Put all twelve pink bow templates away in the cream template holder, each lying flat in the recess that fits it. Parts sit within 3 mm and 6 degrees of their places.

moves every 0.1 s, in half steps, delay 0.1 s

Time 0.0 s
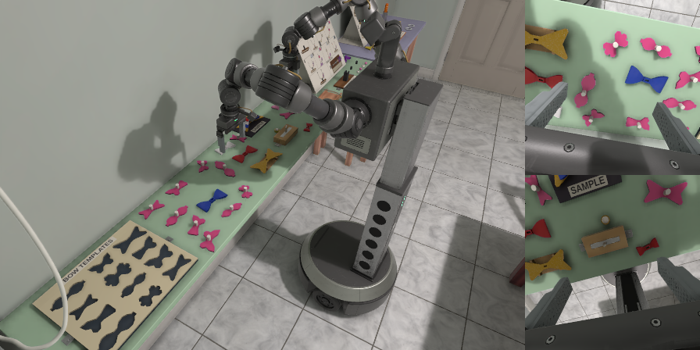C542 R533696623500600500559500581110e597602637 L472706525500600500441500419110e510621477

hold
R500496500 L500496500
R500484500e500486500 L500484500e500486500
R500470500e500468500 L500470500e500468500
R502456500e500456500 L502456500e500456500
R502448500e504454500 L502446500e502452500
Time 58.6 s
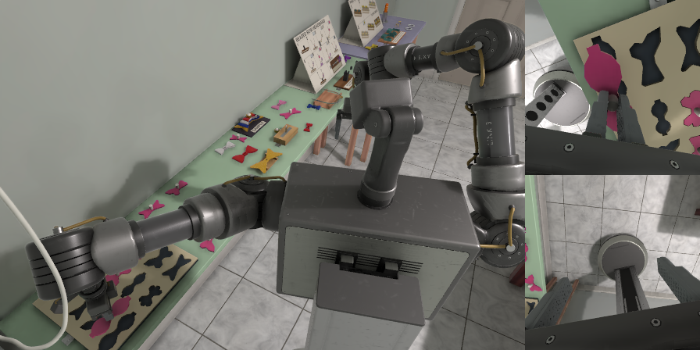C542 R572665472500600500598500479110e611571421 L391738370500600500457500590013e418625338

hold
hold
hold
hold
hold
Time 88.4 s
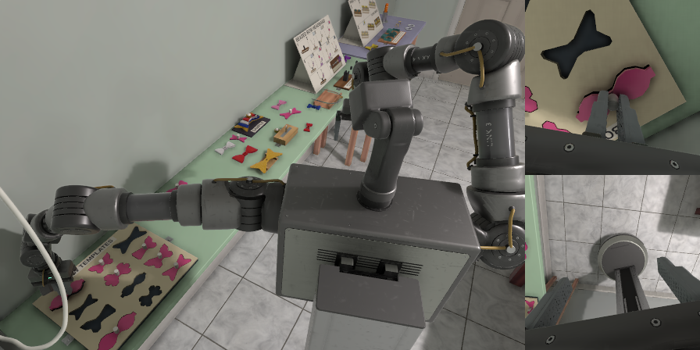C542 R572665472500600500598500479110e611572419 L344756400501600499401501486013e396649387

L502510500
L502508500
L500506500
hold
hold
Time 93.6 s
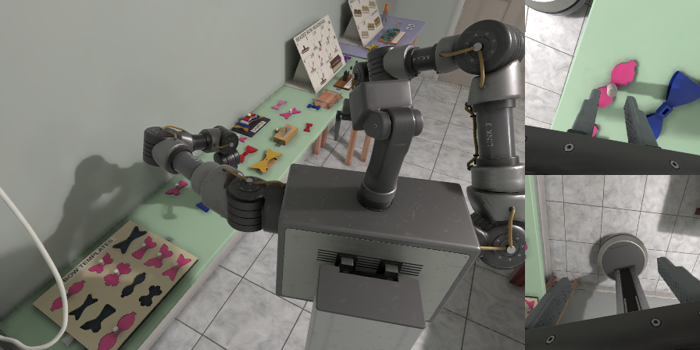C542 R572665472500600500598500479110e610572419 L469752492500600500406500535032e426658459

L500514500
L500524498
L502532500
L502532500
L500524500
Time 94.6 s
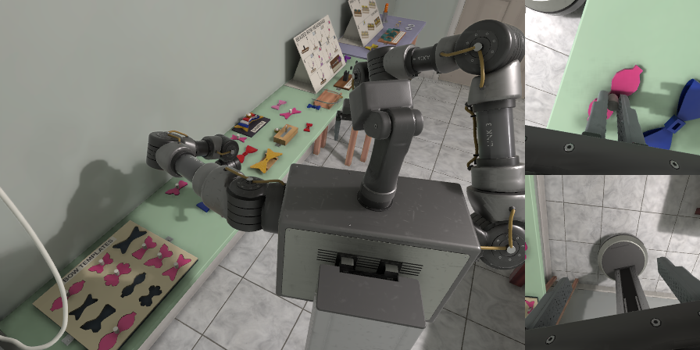C542 R572665472500600500598500479110e611572419 L470761492500600500406500535013e428663459

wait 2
L500484500
L500464500
L498438494500498500500
L489420487e477458483
L474418469500496500500e466444472
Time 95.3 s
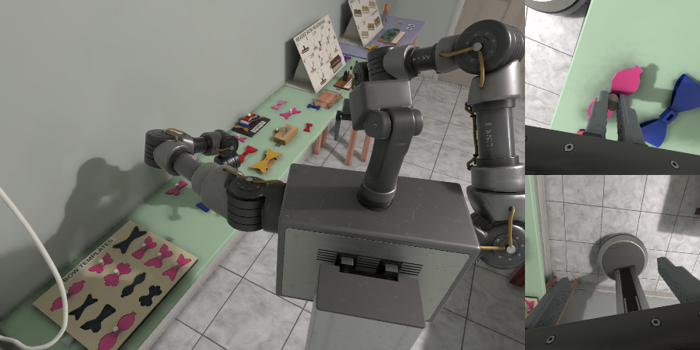C542 R572665472500600500598500479110e611572419 L469754492500600500406500535013e426659458

L457428450498496500500e453448453
L442452431498494500500e442470431
L431476420498494500500e437488413
L425494414500494500500
L425498414500494500500
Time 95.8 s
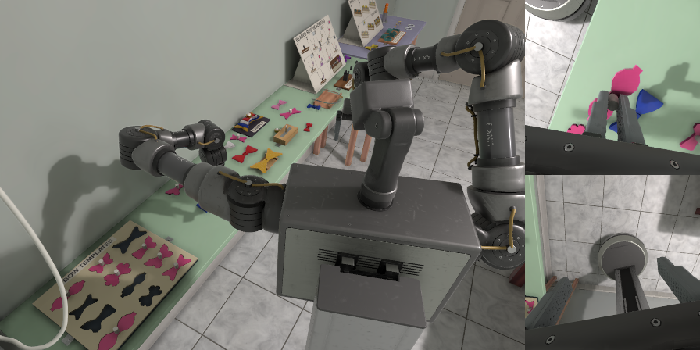C542 R572665472500600500598500479110e611572419 L457739478500600500405500531013e413650444

L427500414498492500500
L427500414498492500500
L427500414500494500500
L427500414500494500500
L427500414500492500500
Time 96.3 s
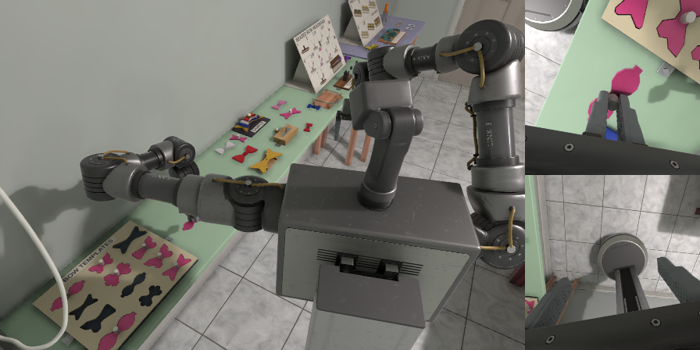C542 R572665472500600500598500479110e611572419 L435739454501600500403501525013e398650408

Re500500500 L425500414498492500500e490472386
L427500416498492502500e496458394
L425498416500494502500
L427498416500494502500
L427500414500494500500
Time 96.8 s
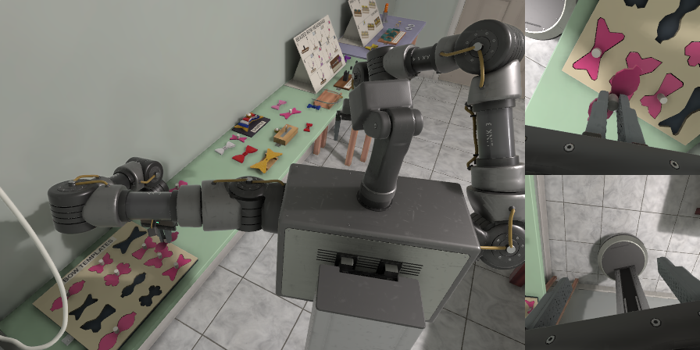C542 R572665472500600500598500479110e611571419 L417739434500600500402500519013e396644384

L427504414500492500500e521486407
L427512416
L438528429500494500500
L453540445
L472544470500496502500
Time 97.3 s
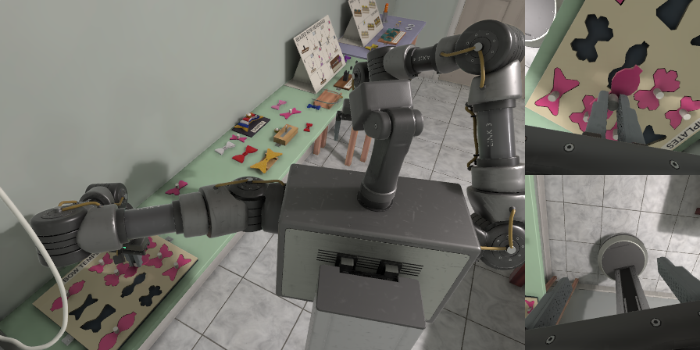C542 R572665471500600500598500479110e611572419 L397743411501600499401501512013e401640361

L489538489
L498522498
hold
hold
hold
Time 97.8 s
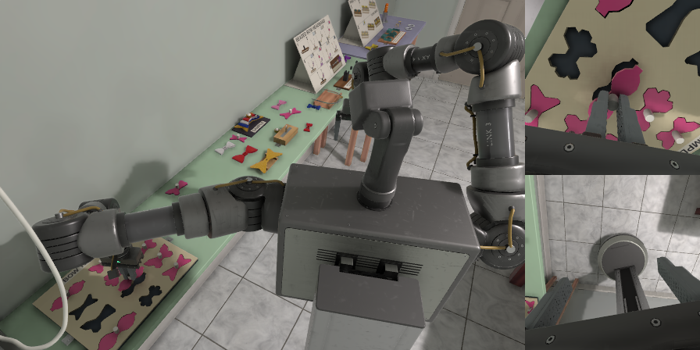C542 R572665472500600500598500479110e611572419 L394749409500600500401500511013e401642361

hold
L500520500500500498500e498516502
L498538500
L498538500
L498526498
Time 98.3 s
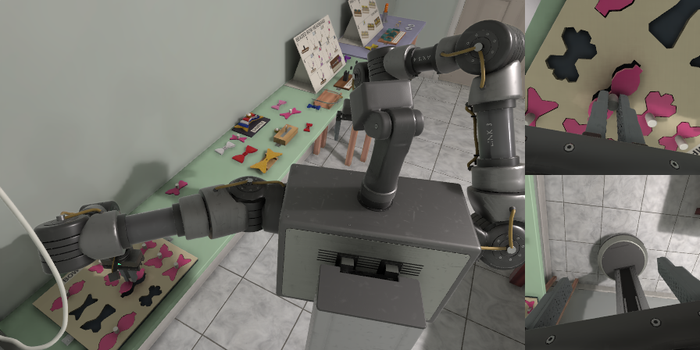C542 R572665472500600500598500479110e611572419 L394753409501600499401501511013e400645362

L500516498
L502512500
L502510500
L502510500
hold
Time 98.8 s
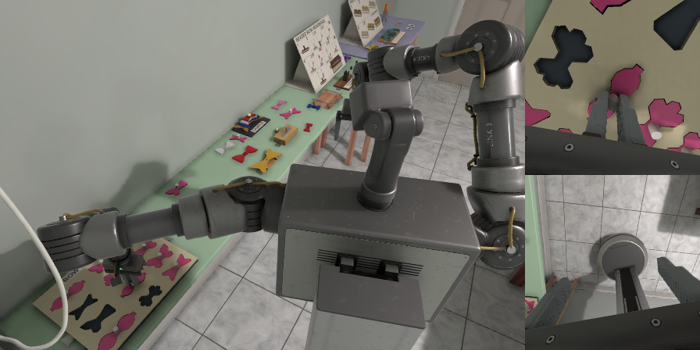C542 R572665472500600500598500479110e611572419 L394759408501600499401501511013e400648364

hold
hold
L500500500502500500519
hold
L500500500500500500500
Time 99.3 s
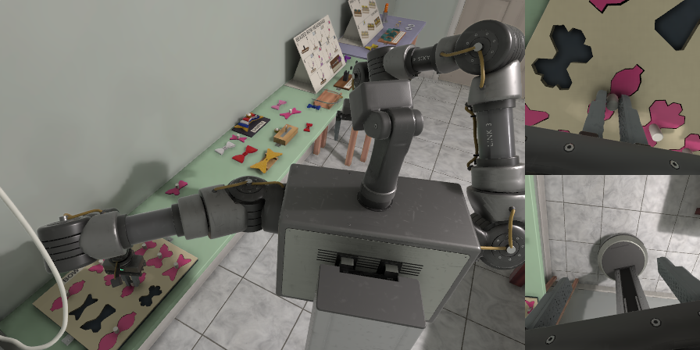C542 R572665472500600500598500479110e611572419 L394759409501600500401501511024e400648364

hold
L500496500
L502482500
L504466500
L506444506e505474488
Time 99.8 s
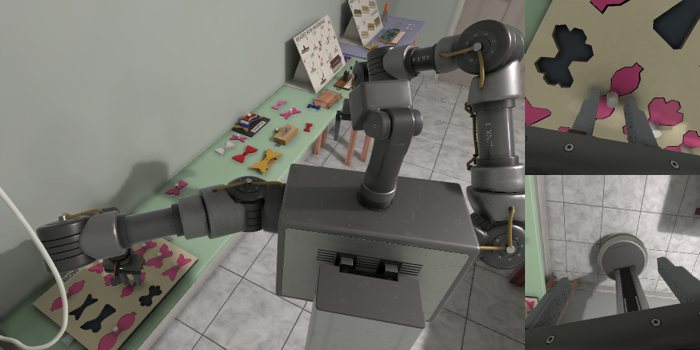C542 R572665472500600500598500479110e611572419 L394757409501600500401501511032e400647363

L515428519498502500500e503472490
L532434542
L552452565500502500500
L563474581500502500500
L567488588500504500500
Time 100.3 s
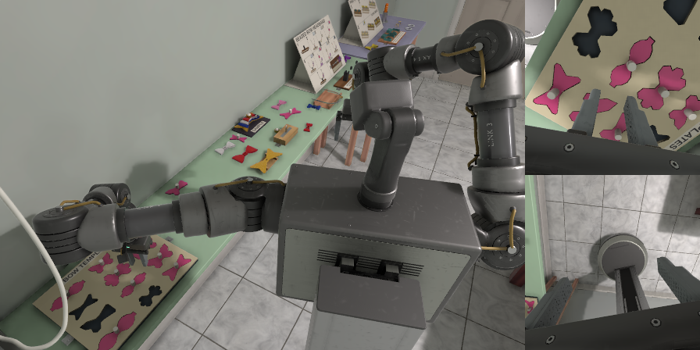C542 R572665472500600500598500479110e611571419 L402742419500600500401500513032e400641365

L571496594
L571500590500504500500e486524603
L571500588e492528605
L571498590500504500500
L571500590
